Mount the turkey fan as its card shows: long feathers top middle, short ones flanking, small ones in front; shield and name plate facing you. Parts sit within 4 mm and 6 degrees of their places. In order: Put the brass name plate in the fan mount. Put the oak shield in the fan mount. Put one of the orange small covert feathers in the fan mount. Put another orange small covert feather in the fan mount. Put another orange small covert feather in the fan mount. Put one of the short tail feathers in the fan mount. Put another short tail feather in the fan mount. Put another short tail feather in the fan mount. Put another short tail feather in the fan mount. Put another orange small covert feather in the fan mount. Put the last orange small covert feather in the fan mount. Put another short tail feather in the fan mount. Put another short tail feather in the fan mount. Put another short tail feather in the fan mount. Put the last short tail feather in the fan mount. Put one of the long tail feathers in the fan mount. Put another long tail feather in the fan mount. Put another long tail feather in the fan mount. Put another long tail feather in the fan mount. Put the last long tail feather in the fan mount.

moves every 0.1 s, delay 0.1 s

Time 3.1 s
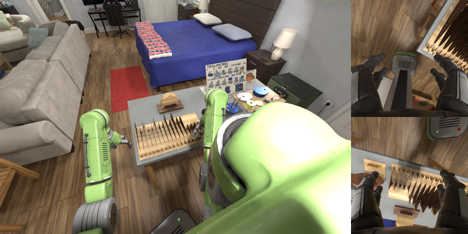C550 R546658361501600508417505444126t518426647i518574647m482574647r482426647e534624284 L429660325500600501568500573101t518559647i518442647m482443647r482557647e444626255 E461549

R541492530511510497500e511506519 L527504478500483499500t500494500i500511500m500511500r500489500
R545492527512510497500e512507518 L527503478500482499500t500493500i500511500m500511500r500489500
R547491524512510496500e513508516 L527503478500482500500t500492500i500511500m500511500r500489500
R549490520511511496500e514506513 L527504478500482500500t500492500i500512500m500512500r500488500
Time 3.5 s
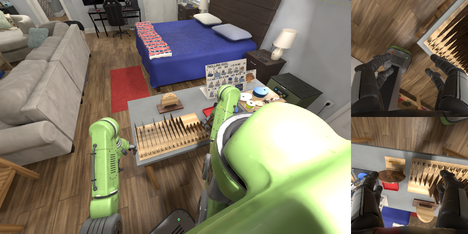C550 R563656374506597522411515458126t518426647i518574647m482574647r482426647e539627292 L440661317500600502547499588080t518551647i518456647m482456647r482544647e449628246 E461549

R551489515511511495500e514506510 L527504478500482499500t500491500i500512500m500512500r500488500
R552489511512510495500 L527504478500482499500t500491500i500512500m500512500r500488500
R552488506512510495500 L527504478500482499500t500491500i500512500m500512500r500488500
R553487502511511494500 L528504478499482499500t500489500i500513500m500513500r500487500
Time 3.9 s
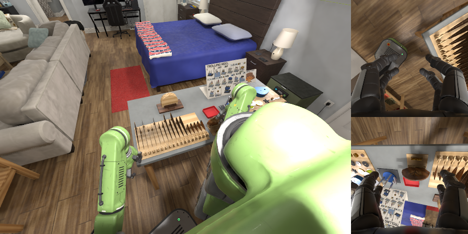C550 R585651381516592535407525475126t518426647i518574647m482574647r482426647e545628297 L451663308499600502521498598055t518540647i518469647m482470647r482530647e453629236 E461549

R553487498510511493500 L528504478499482500500t500488500i500511500m500507500r500493500
R552487495510511493500 L527503479500482500500t500487500i500506500m500506500r500494500
R549487491510510493500 L527504478500482499500t500487500i500504500m500504500r500496500
R545487488509509494500 L527504478500482499500t500495498i500508497m500509497r500491497
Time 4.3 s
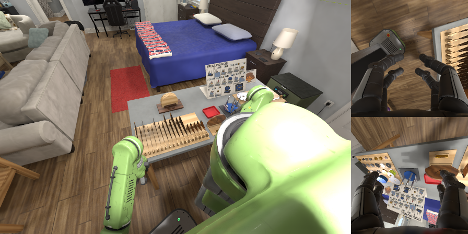C550 R608645381529585544407536494126t518426647i518574647m482574647r482426647e551629298 L463664299499600502494497600029t518526647i518481647m482479647r482521647e456631228 E461549

R538489488507508494500 L526504478500482500500t500485494i500523490m500524490r500476490
R530490489505507495500 L526504478500482500500t500497499i500502499m500503499r500497499
R521493490504505496500 L527504478500482499500t500490498i500509497m500509497r500491497
R514495493503503497500 L527504478500483499500t500504503i500487505m500489504r500511504
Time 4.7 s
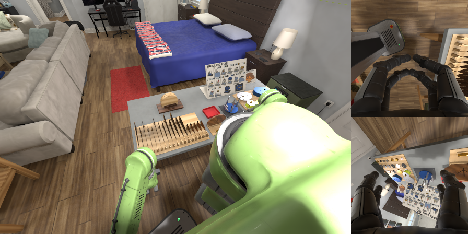C550 R623641378540578548409542507126t518426647i518574647m482574647r482426647e554630296 L475666290498600503468497595006t518515644i518493643m482492643r482508643e457633221 E461549

R507497496 L524504480500484499500
R502498498 L522503482500485499500
L519503484500487499500
L515502487500489500500m500498501r500502501
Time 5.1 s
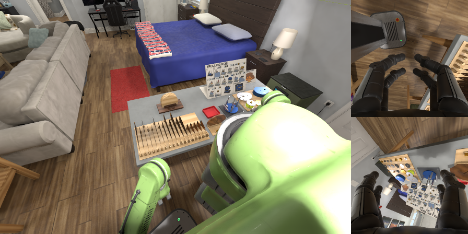C550 R626640376542577548410543509126t518426647i518574647m482574647r482426647e555631296 L485668282498600503447496585018t518517646i518483646m482483646r482517646e458634216 E461549

L511501490500492500500
L508501492500494499500
L504501495
hold
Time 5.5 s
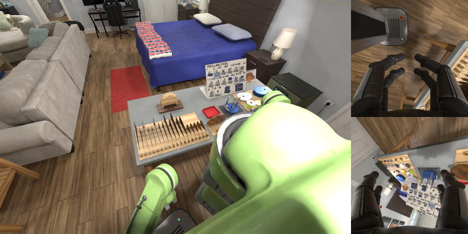C550 R626640376542577548410544509126t518426647i518574647m482574647r482426647e555631296 L490668279498600503438496578020t518518646i518482646m482482647r482518647e458635214 E461549

hold
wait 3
R499498498
hold
L499499498
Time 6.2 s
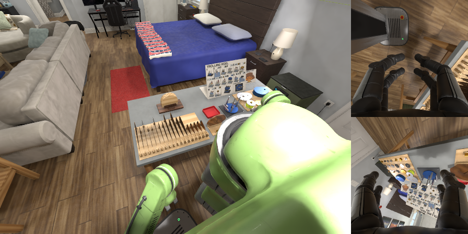C550 R626640376542577548410544509126t518426647i518574647m482574647r482426647e555631296 L490668279498600503438497578020t518518646i518482646m482482647r482518647e458635214 E461549

R500499498
hold
L500500499
R499499499 B502497499
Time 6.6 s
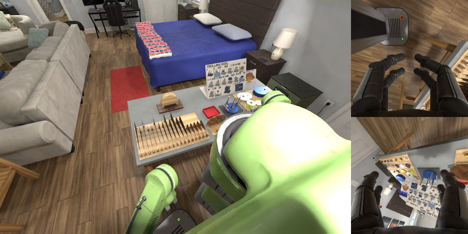C550 R626640376542577548410544509126t518426647i518574647m482574647r482426647e555631296 L490668279498600503438497578020t518518646i518482646m482482647r482518647e458635214 E461549

B505491496
B509484494
B512478491
B515472489
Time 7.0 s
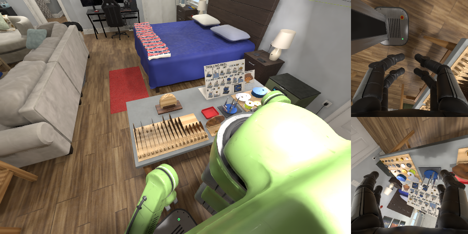C550 R626639377542576549411544510126t518426647i518574647m482574647r482426647e556631298 L490668279498600503438496578020t518518646i518482646m482482647r482518647e459635216 E461549

B518467487
B521461485
B523457483
B525453481
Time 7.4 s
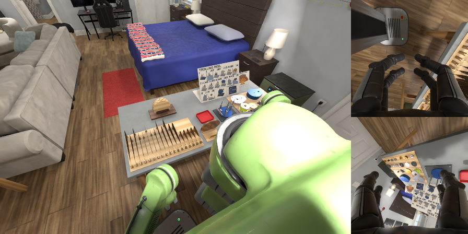C550 R626640376542577549410544509126t518426647i518574647m482574647r482426647e555631296 L490668279498600503438496578020t518518646i518482646m482482647r482518647e458635214 E461549

B526449480
B528446479
B530443478
B531441477
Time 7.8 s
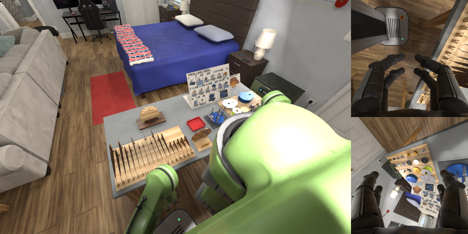C550 R626640376542576549411544509126t518426647i518574647m482574647r482426647e556631296 L490668279498600503438497578020t518518646i518482646m482482647r482518647e458635214 E461549

B531440477
B532440476
B532440476
B531441477
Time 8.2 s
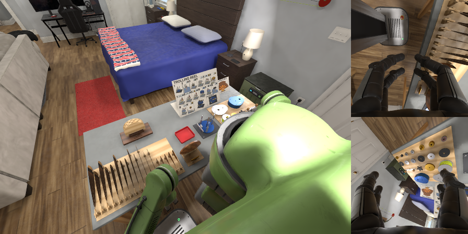C550 R626640376542577548410544509126t518426647i518574647m482574647r482426647e555631295 L490668279498600503438497578020t518518646i518482646m482482647r482518647e458635213 E461549

B530442478
B529444478
B528447479
B527451481
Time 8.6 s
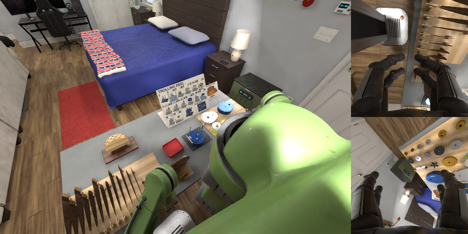C550 R626640376542577548410544509126t518426647i518574647m482574647r482426647e555631295 L490668278498600503438497578020t518518646i518482646m482482647r482518647e458635213 E461549

B524455482
B522459484
B519464486
B517469488
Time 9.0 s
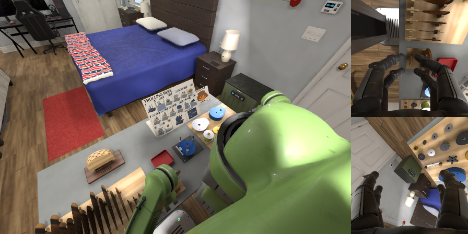C550 R625640376542577548410544509126t518426647i518574647m482574647r482426647e555631294 L489668278498600503438497578020t518518646i518482646m482482647r482518647e457635212 E461549

B513475490
B510481492
B507488495
B504494497
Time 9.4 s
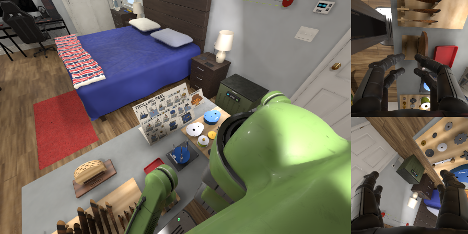C550 R625640375542577548410544509126t518426647i518574647m482574647r482426647e554631294 L489668278498600503438497578020t518518646i518482646m482482647r482518647e457635212 E461549

hold
hold
hold
hold
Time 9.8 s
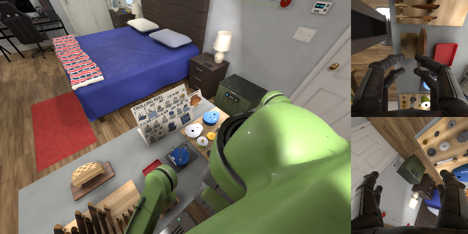C550 R625640376542577548411544509126t518426647i518574647m482574647r482426647e555631295 L489668278498600503438497578020t518518646i518482646m482482647r482518647e457635213 E461549

hold
hold
hold
hold
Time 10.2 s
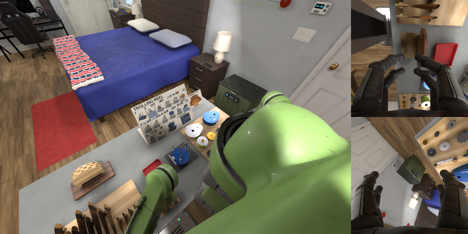C550 R626640376542577548410543509126t518426647i518574647m482574647r482426647e555631296 L490668279498600503438497578020t518518646i518482646m482482647r482518647e458635214 E461549

hold
E509501
E533502
E567504
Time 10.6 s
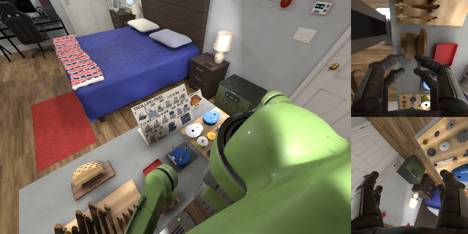C550 R627640375543577548411544510126t518426647i518574647m482574647r482426647e555631295 L490668279498600503438497579020t518518646i518482646m482482647r482518647e458635214 E462549

E600506
E623508
E632508
E625508
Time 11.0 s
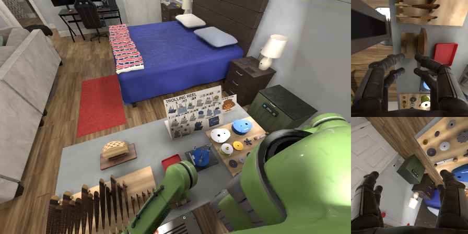C551 R669640323557577530419544540126t518426647i518574647m482574647r482426647e575630273 L508668280499600503469497595020t518518646i518482646m482482647r482518647e455634230 E482550

E603506
E568504
hold
hold
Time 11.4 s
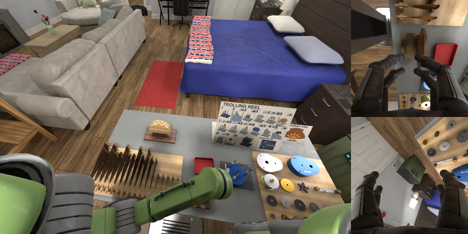C553 R694639237564577501446544572126t518426647i518574647m482574647r482426647e587630235 L530667271501600503516497599020t518518646i518482646m482482647r482518647e461634251 E509552

hold
hold
hold
hold
L499505497501500500500
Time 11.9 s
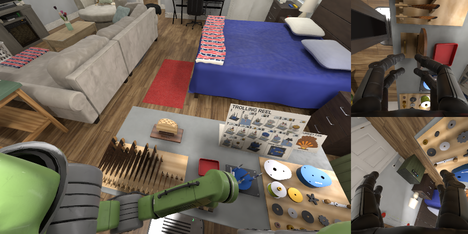C553 R694639227564577498450544575126t518426647i518574647m482574647r482426647e587630230 L532667270501600503521497598020t518518646i518482646m482482647r482518647e462634253 E512552

L499512494503500499500e494506498
Re501499500 L499519490505500499500e491510497
L498525488506500499500
L498527488505500498500
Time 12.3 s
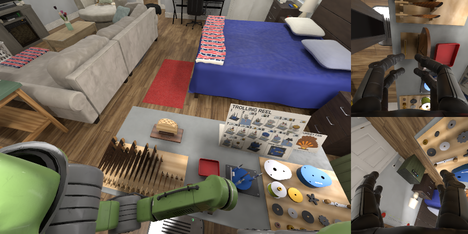C553 R694639227564577498450544575126t518426647i518574647m482574647r482426647e587629230 L532672268501600507521493598020t518518646i518482646m482482647r482518647e460636252 E512552

L499527491504500498500
L499525495503500499500
L499522499
L500518501
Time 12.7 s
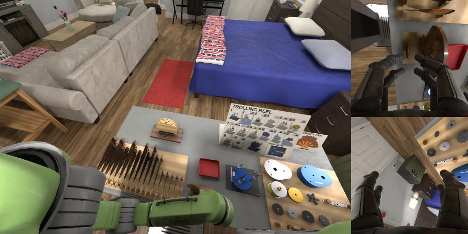C553 R694638227564577498450544575126t518426647i518574647m482574647r482426647e587629231 L532683264503599514520486597020t518518646i518482646m482482647r482518647e456642252 E512552

L500515502
L499511502
L499509502
L499508502
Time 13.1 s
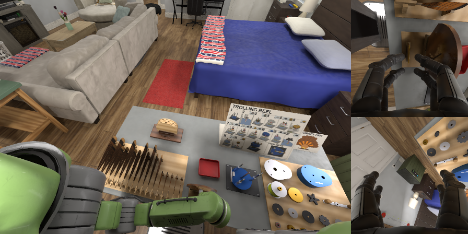C553 R694638227564577498450544575126t518426647i518574647m482574647r482426647e587629230 L532690265503599514520486597020t518518646i518482646m482482647r482518647e455644252 E512552

L499506502
hold
hold
L499500500
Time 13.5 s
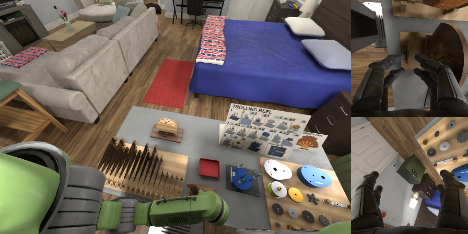C553 R694638227564577498450544575126t518426647i518574647m482574647r482426647e587629230 L532692266503599514520486597020t518518646i518482646m482482647r482518647e455644252 E512552

hold
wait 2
L495505500499500500500t500499500i500502500m500503499r500497499
L493510500498501500500t500493498i500511497m500512496r500488496
L494514501496501501500t500498499i500503499m500503499r500497499
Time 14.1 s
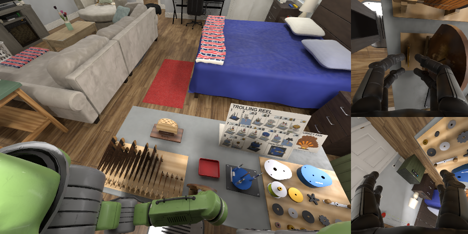C553 R694638227564577498450544575126t518426647i518574647m482574647r482426647e587629230 L531694266503599513521487597018t518517646i518483646m482483646r482517646e454645252 E512552

L497515502495500501500t500492497i500511496m500511496r500489496
L499512502495500501500t500502502i500496502m500495502r500505502
L500509501495500501500t500502502
L500504501496500500500
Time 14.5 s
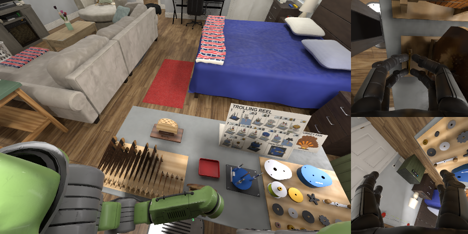C553 R694638227564577498450544575126t518426647i518574647m482574647r482426647e587629230 L531700266501600506521494597008t518513646i518489645m482489645r482511645e454645252 E512552

L499502500498500500500m500497501r500503501
Lt500501500
hold
Lt500497500i500503500m500502500r500498500
Lt500495500i500505500m500504500r500496500
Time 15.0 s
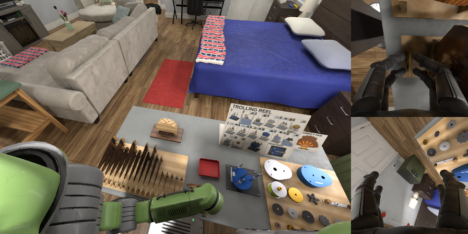C553 R694638227564577498450544575126t518426647i518574647m482574647r482426647e587629230 L531701266501600503521497598015t518516647i518485647m482485646r482515646e454646252 E512552

Lt500495500i500506500m500505500r500495500
Lt500495500i500506500m500505500r500495500
Lt500495500i500506500m500505500r500495500
Lt500495500i500506500m500505500r500495500
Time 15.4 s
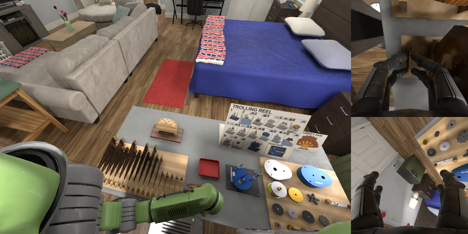C553 R694638227564577498450544575126t518426647i518574647m482574647r482426647e587629230 L531701266501600503521497598004t518510647i518490647m482489646r482511646e454646252 E512552

Lt500500499i500501499m500505500r500495500
Lt500493497i500510495m500508496r500492496
L499500500t500480488i500529482m500526484r500474484
Lt500468480i500542468m500540469r500460469
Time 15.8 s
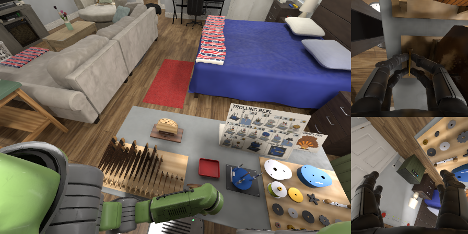C553 R694638227564577498450544575126t518426647i518574647m482574647r482426647e587629230 L531701266501600503521497598000t518508647i518492647m482492647r482508647e454646252 E512552

Lt500466476i500546462m500543464r500457464
L499498500
L499490500t500468477
L499480500r500458466
